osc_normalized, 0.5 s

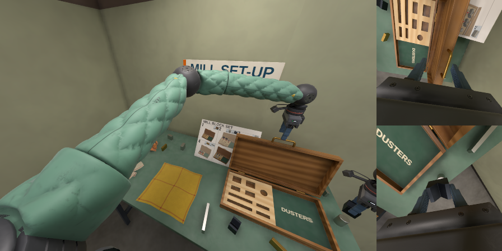R 676 -549 1002, 0 0 -100, 85 -52 0, 50. L 817 -231 1224, 1 0 -100, 100 -6 1, 61. Base. Head 22 32. Camera 149 23 1611, 78 32 -54, 37 -93 -1

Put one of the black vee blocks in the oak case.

[-0.016, 0.478, 0.001, 0.002, 0.004, -0.340, 0.28, -0.450, 0.367, -0.071, 0.003, 0.004, -0.087, -0.16, 0.000, 0.000, 0.000, 0.000, 0.000]
